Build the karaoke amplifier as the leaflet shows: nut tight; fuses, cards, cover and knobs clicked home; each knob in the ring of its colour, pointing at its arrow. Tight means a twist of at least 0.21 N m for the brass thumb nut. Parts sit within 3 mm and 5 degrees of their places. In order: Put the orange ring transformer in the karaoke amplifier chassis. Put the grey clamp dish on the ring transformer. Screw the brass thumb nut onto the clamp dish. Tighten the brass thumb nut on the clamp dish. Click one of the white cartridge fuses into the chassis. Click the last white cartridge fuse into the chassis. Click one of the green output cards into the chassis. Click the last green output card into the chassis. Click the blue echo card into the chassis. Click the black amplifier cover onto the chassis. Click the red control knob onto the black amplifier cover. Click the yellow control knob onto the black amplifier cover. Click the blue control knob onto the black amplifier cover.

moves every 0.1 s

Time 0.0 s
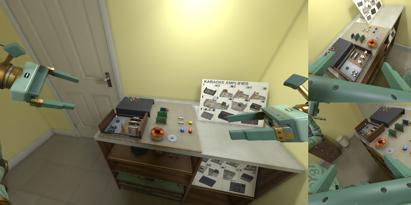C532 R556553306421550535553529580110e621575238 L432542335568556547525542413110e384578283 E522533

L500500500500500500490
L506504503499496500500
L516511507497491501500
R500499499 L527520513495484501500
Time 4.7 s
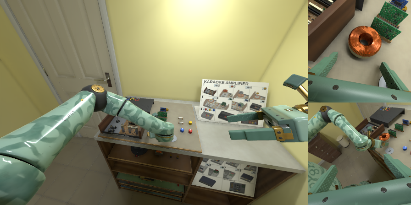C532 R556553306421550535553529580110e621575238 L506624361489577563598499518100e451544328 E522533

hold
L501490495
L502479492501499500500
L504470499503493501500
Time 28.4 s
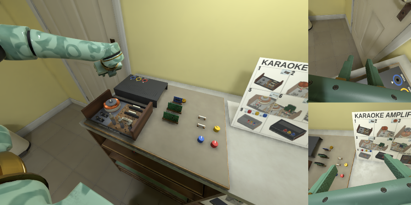C545 R602521289504571571600500494110e634536215 L438568384454567558578499562030e404513313 E524545

hold
hold
hold
hold
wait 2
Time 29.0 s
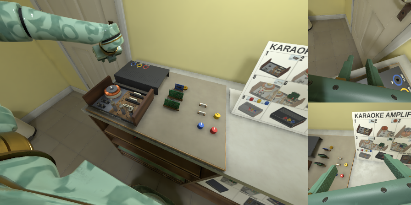C549 R602520289504571571600500493110e634535215 L439567385455567559579499562030e405512315 E524549

L513501496498496498518
L528503492495492496500
L544505488492487493500
L554506486491484491500
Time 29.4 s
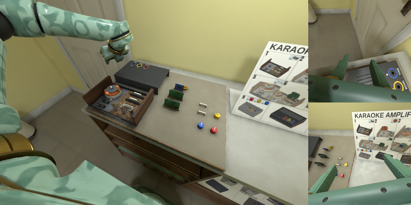C549 R602520289504571571600500493110e634535215 L449568383453573550572499570048e415510320 E524549

L560506484490483489500
L563506483491483488500
L564506482492483487500
L564506483492482487500
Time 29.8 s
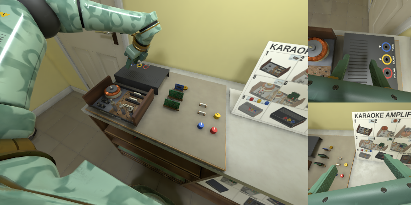C549 R602520289505571571600500493110e634535215 L475571376456586527552499586048e437511327 E524549

L564506484493482486500
L566506484494482486500
L565506484496483485500
L565505485497483485500
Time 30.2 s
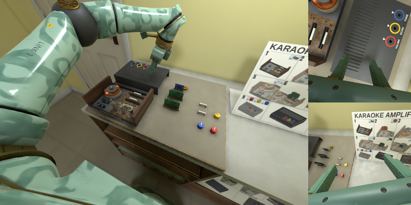C549 R602520289505571571600500493110e633535215 L499573370467594510531500595048e457517328 E524549

L565505486498482485500
L565506487498482485500
L564509488499483485500
L560513489501484486500
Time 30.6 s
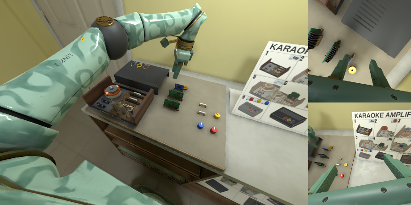C549 R602520289505571571600500493110e633535215 L530577363489599499502501600048e476525324 E524549

L545519492502488489500
L528523496502492492500
L513516500
L504506501
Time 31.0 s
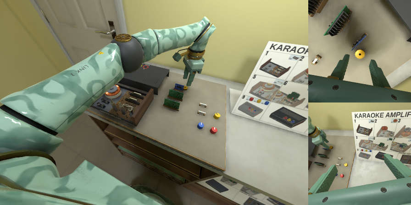C549 R602520289504571571600500493110e633535215 L544585361500600500489500599048e484532321 E524549

hold
hold
L499499501
hold
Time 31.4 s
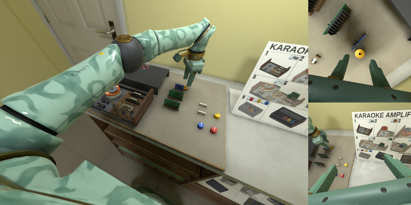C549 R602520289504571571600500493110e633535215 L544585361500600500489500599048e484532321 E524549

L499503500
L499512500
L499519501
L499522501
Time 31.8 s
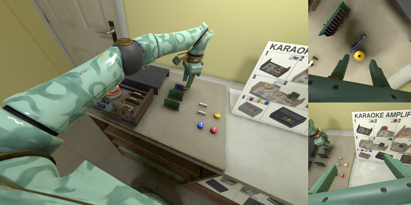C549 R602520289504571571600500493110e634535215 L544589361500600500489500599048e483534321 E524549

L499520500
L499516499
L499511499
hold
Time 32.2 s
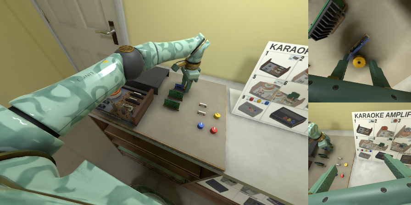C549 R602520289504571571600500493110e633535215 L544597361500600500489500599048e483538321 E524549

hold
hold
L500499500500500500460
L500499500500500500460
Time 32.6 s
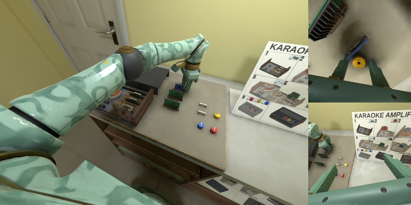C549 R602520289504571571600500493110e633535215 L544597361500600500489500599030e483539321 E524549

L500500499500500500460
L500500499500500500490
L499494500500500500490
L499484500500500500490
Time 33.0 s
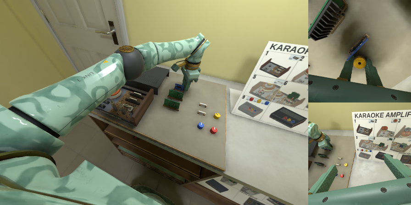C549 R602520289504571571600500493110e633535215 L544596361500600500489500599027e483538321 E524549

L496471499
L490460498
L476458497
L460465495
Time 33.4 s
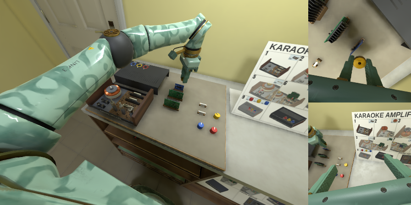C549 R602520289504571571600501493110e633535215 L537580361501600501489499599027e476530325 E524549

L447475493
L440487492
L438495491
L437498491
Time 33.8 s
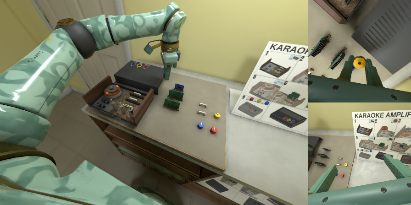C549 R602520289504571571600501493110e634535215 L513575357501600501489499599027e449526330 E524549

L437499491
L437500491
L438500491
L438500492
